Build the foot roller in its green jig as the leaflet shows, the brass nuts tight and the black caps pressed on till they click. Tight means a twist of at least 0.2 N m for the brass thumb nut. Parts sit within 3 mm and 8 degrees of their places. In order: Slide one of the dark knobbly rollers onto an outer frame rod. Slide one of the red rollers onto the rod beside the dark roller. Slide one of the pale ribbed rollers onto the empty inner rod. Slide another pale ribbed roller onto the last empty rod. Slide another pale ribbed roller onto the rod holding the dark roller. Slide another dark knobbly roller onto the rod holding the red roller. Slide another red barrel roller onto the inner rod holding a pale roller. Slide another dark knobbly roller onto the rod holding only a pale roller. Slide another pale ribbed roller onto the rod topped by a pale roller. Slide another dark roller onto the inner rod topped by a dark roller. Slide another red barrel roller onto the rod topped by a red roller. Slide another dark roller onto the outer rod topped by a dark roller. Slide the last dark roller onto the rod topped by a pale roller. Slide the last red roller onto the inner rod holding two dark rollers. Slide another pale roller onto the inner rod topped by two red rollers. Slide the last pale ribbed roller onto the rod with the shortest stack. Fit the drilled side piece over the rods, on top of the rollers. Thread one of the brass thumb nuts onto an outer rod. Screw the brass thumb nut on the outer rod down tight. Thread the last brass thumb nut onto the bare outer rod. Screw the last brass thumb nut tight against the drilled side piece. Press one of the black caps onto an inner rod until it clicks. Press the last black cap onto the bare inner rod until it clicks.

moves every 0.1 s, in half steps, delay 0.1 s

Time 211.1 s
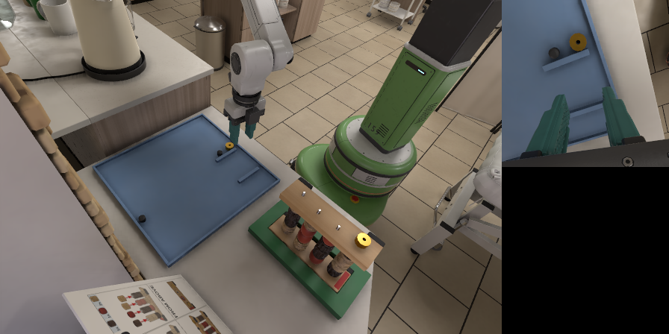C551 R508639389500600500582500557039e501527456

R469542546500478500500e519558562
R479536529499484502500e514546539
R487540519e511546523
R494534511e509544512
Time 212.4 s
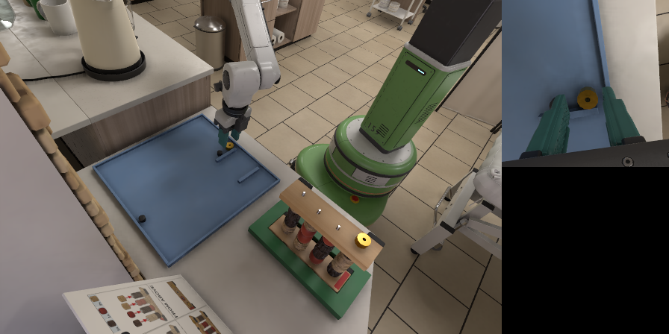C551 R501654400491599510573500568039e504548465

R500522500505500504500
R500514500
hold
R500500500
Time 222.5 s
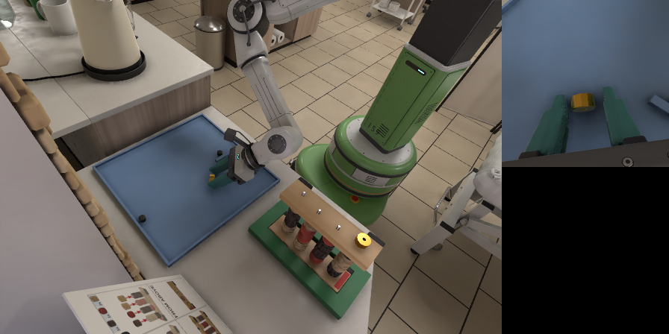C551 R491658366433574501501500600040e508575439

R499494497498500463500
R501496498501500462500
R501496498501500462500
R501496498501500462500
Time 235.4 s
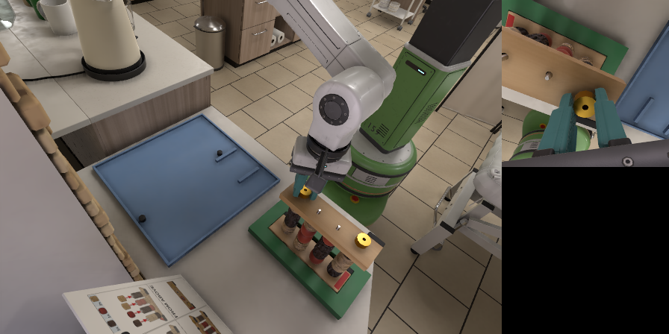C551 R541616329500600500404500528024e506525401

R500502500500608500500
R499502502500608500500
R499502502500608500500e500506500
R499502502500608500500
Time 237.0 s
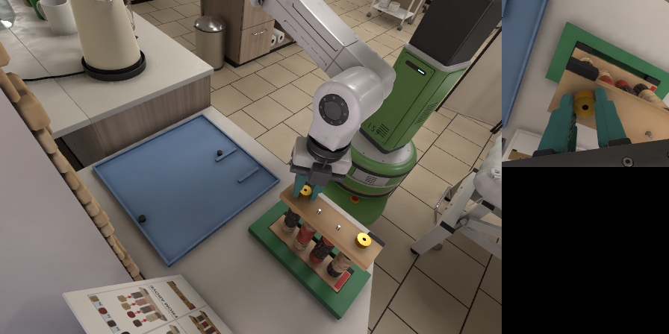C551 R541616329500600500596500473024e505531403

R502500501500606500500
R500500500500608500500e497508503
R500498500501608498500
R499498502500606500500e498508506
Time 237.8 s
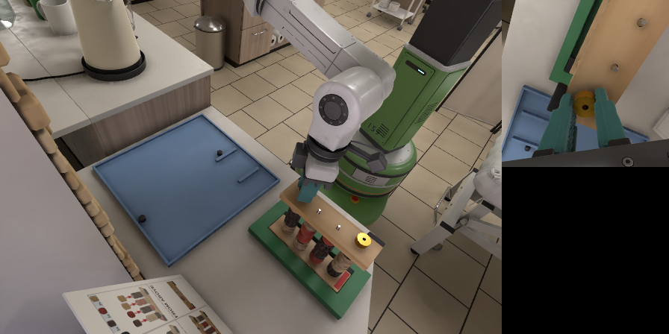C551 R541616329500600500474500403024e505536404

R500498500500534500506
hold
hold
hold
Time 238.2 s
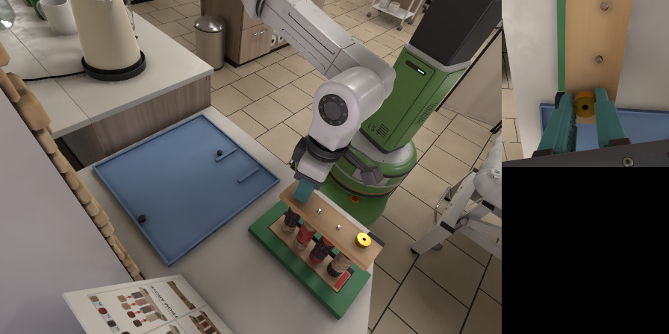C551 R541616329500600500447500415030e504537404

hold
R502500501500492500503
R502500501500454500500e501492498
R502500501500414500500
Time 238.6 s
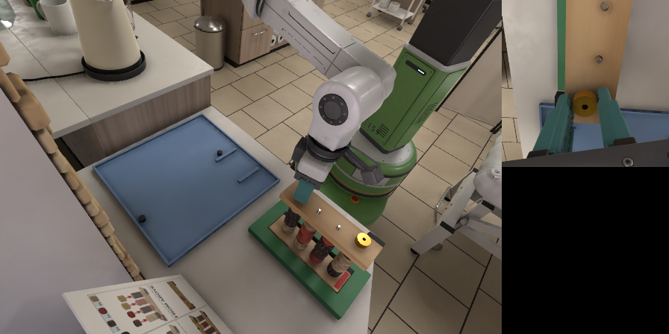C551 R541616329500600500453500412030e505537404

R500500500500394500500e499482496
R500500500500390500500
R500498500500388500500e501484496
R499498502500388500500
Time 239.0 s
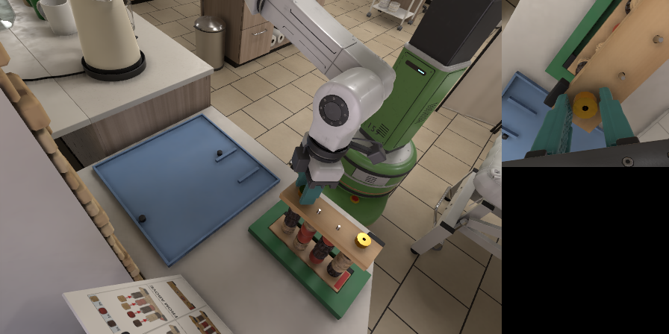C551 R541616329500600500517500401033e505535403

R500500500500388500500
R500500500500390500500
R500498500500390500500e501486496
R500498500500388500500
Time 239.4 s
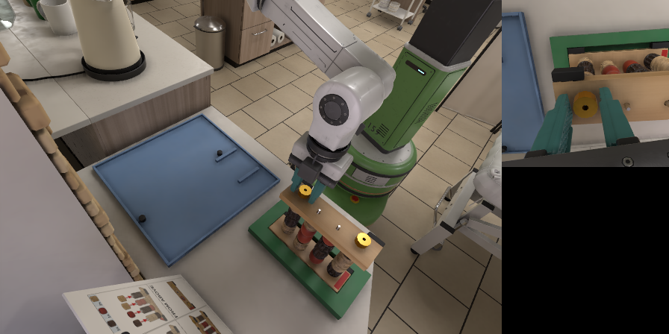C551 R541616329500600500583500445033e505533403

R500498500500388500500e504484495
R502502501500390500500
R502498501500390500500e501488496
R498496499500388500500
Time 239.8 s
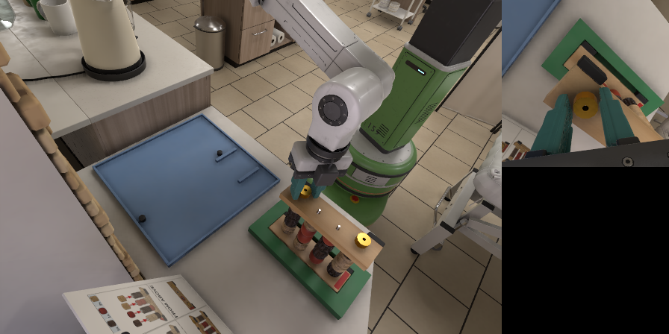C551 R541616329500600500597500523033e505531402

R500500500500388500500
R502502501500388500500e504490495
R502498501499388502500
R500498500499390502500
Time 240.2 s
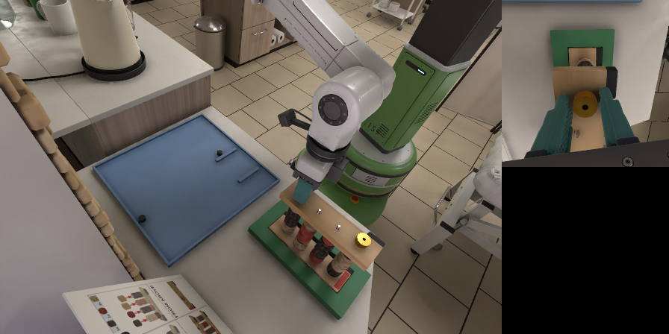C551 R541616329500600500550500586033e506528402

R497498501500390500500e500492500
R497500501500388500500
R500500500500388500500e504488495
R502500501500390500500
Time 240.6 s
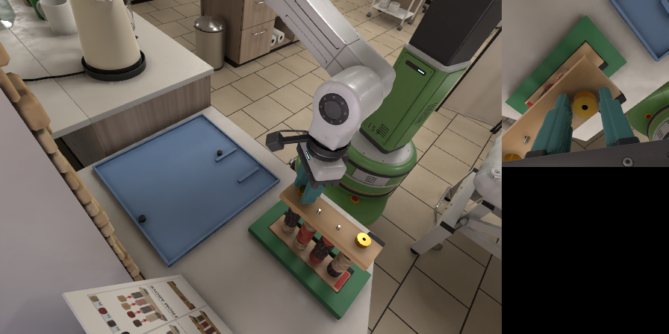C551 R541616329500600500471500596033e506527401

R502498501500390500500e501494498
R500498500500388500500
R500500500500388500500e501494498
R500502500500392500500
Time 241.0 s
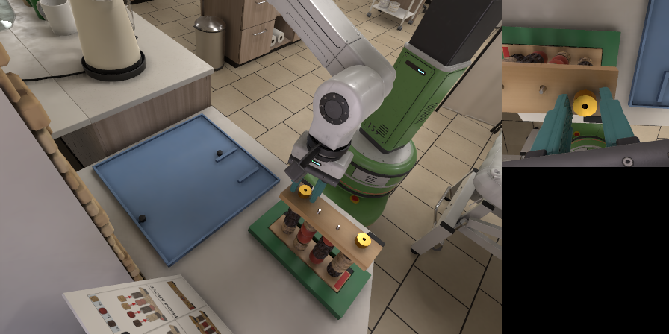C551 R541616329500600500411500545033e506525401

R500498500500412500500e503490497
R500498500500436500500
R500498500500466500500
R500498500500488500500
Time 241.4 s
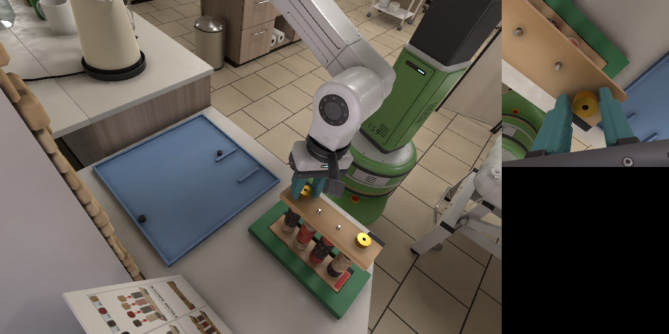C551 R541616329500600500402500482033e507524400

hold
R500500500500500500480
hold
hold
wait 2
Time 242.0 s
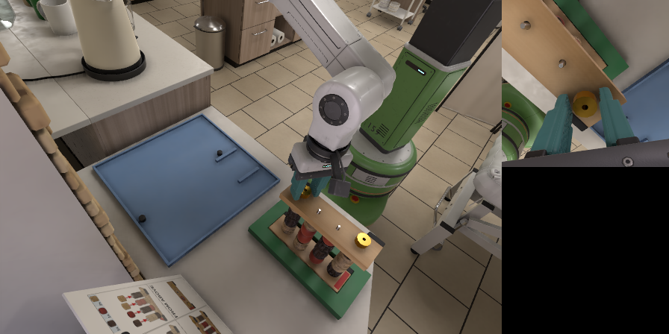C551 R541616329500600500403500477033e507524400

hold
hold
hold
R500500500500546500500
R500500500500590500500e500502500
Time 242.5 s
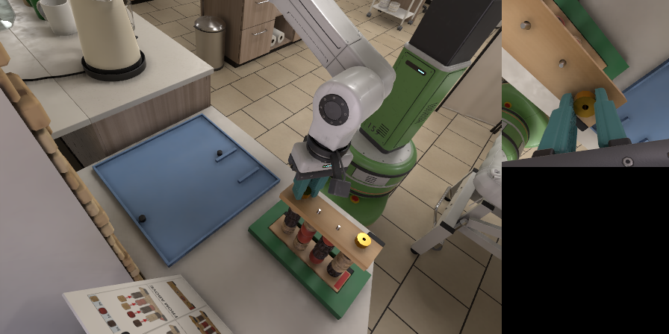C551 R541616329500600500403500477024e507524400

R500500500500610500500
R500500500500610500500
R500500500500612500500e500504500
R500500500500612500500
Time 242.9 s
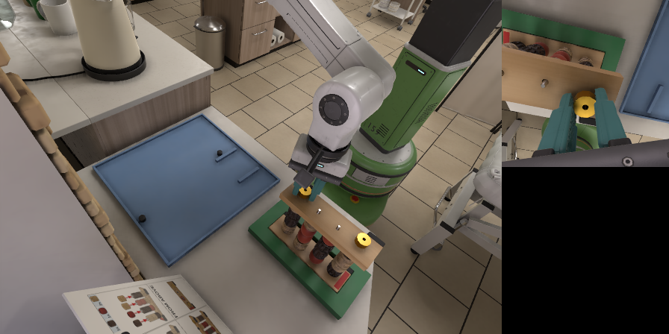C551 R541616329500600500417500556024e506526401

R500500500500612500500
R500500500500610500500e497508503
R500500500500610500500
R500500500500612500500e501506498
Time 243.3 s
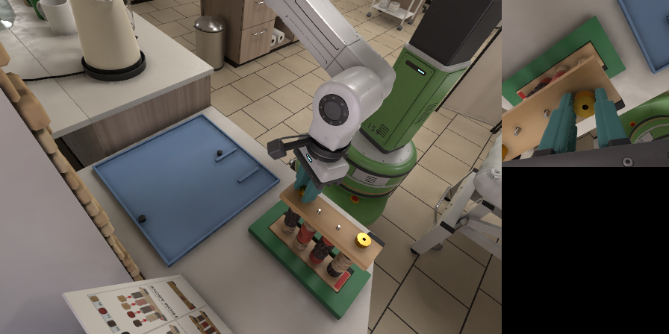C551 R541616329500600500473500596024e506527401

R500500500500612500500
R500500500500612500500e500506500
R500500500500612500500
R500500500500612500500e501508498
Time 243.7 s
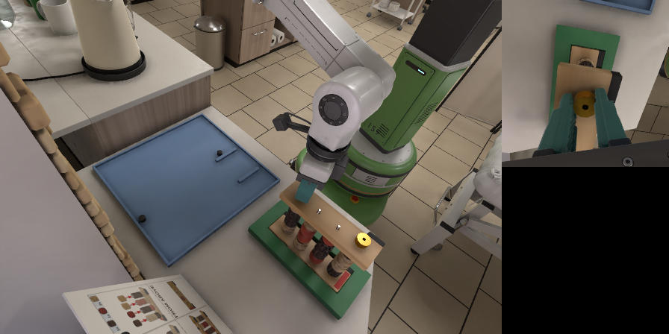C551 R541616329500600500552500585024e506529402

R500500500500610500500
R500500500500610500500e500504500
R500500500500612500500
R500500500500612500500
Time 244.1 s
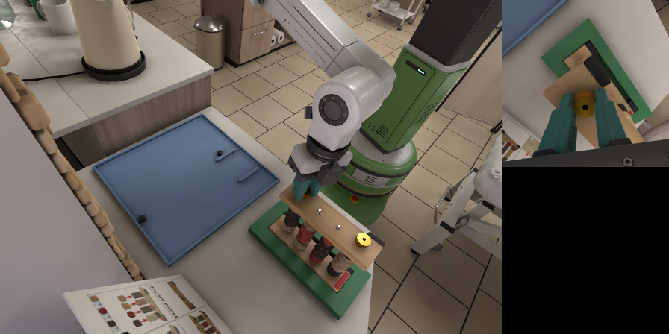C551 R541616329500600500598500521024e505530402

R500500500500612500500e499508502
R500500500500612500500
R500500500500610500500
R500500500500610500500e496512505
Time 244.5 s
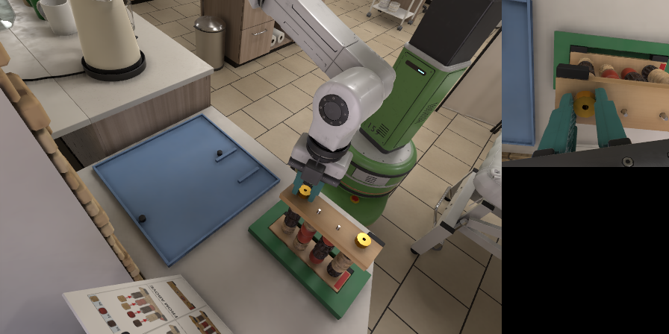C551 R541616329500600500582500443024e505532403

R500500500500612500500
R500500500500612500500e499510504
R500500500500612500500
R500500500500608500500e499510504
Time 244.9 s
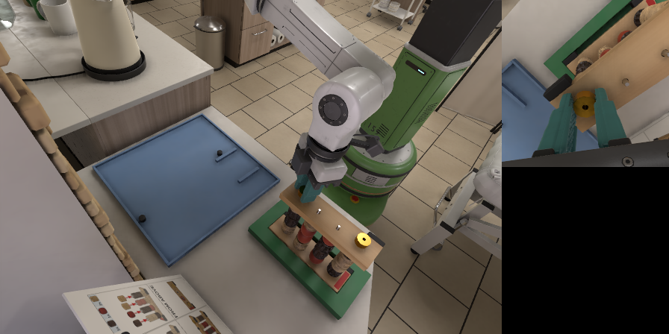C551 R541616329500600500515500401024e505535403

R500500500500588500500
R500500500500564500510
R500500500500536500506
hold
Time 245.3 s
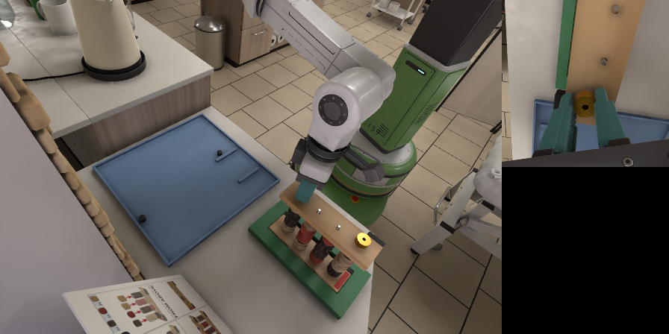C551 R541616329500600500452500412024e504538404

hold
R502500501500492500500
R502500501500454500500e501490496
R502500501500414500503
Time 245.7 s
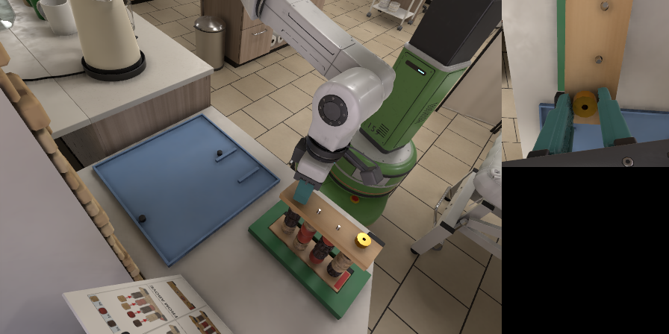C551 R541616329500600500452500412030e505537404

R500498500500394500500
R500500500500388500500e499484496
R500498500500388500500
R499498502500388500500e501482498
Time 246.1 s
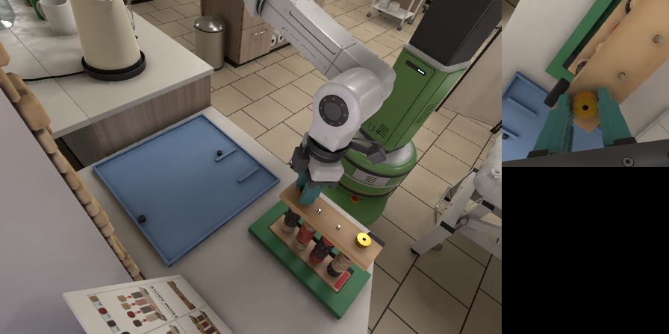C551 R541616329500600500517500401031e505535403

R500498500501390498500
R500500500500390500500e501486498
R500500500500388500500
R500498500500388500500e501488498
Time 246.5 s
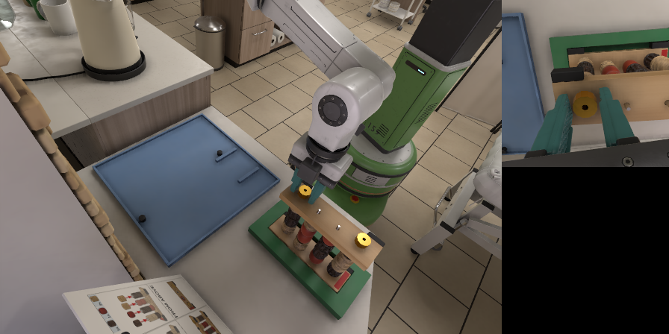C551 R541616329500600500588500453033e505532403

R502500501500388500500
R502500501500388500500e501488498
R502500501500390500500
R500498500500390500500e505486493
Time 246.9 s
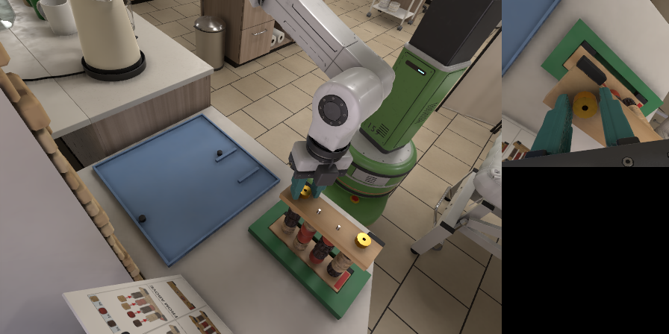C551 R541616329500600500597500523033e505530402

R500500500500388500500
R500498500500388500500
R499498502500390500500e500490500
R500500500500390500500
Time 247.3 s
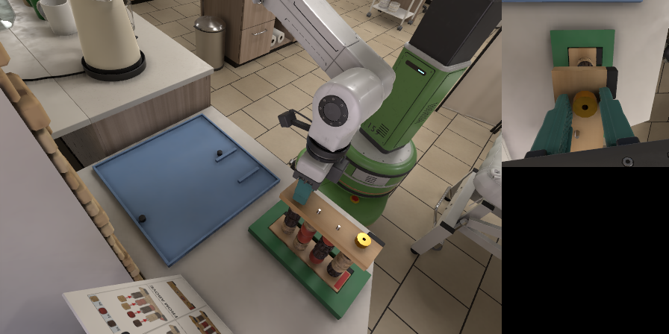C551 R541616329500600500550500587033e506529402

R500500500499388502500e501490498
R500500500500388500500
R500498500500388500500e503486497
R500500500500390500500
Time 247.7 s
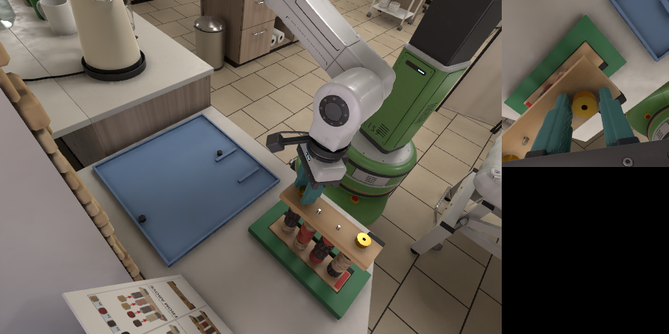C551 R541616329500600500472500596033e506527401

R500498500500390500500e499494502
R500498500500388500500e500492500
R500500500500388500500
R500500500500392500500e499496502
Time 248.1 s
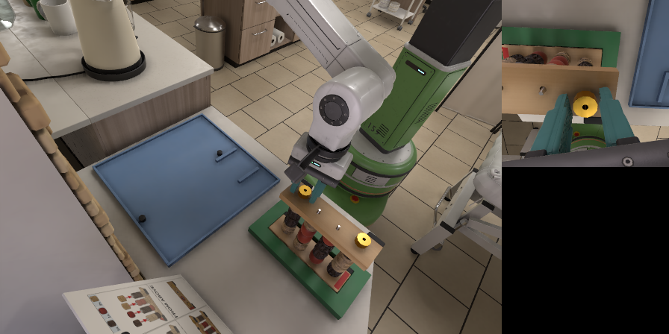C551 R541616329500600500411500545033e506525400

R500498500500412500500
R500500500500436500500e503490497
R502500501500466500500
R500498500500488500500
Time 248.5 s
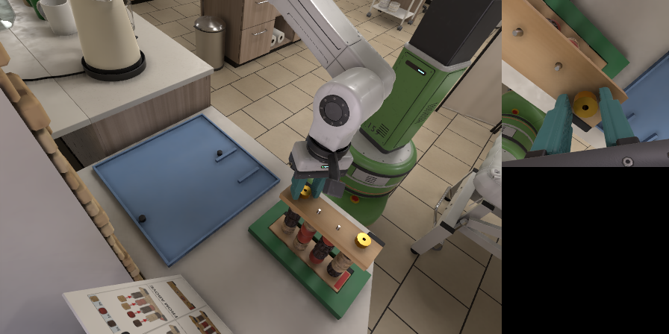C551 R541617329500600500402500482033e507524400

hold
R500500500500500500480
hold
hold
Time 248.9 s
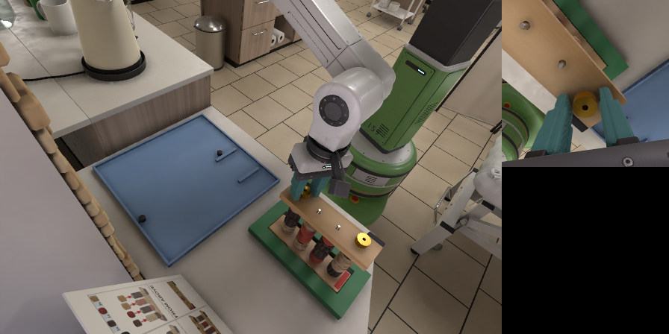C551 R541616329500600500403500477033e507524400

hold
hold
hold
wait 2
R500500500500546500500
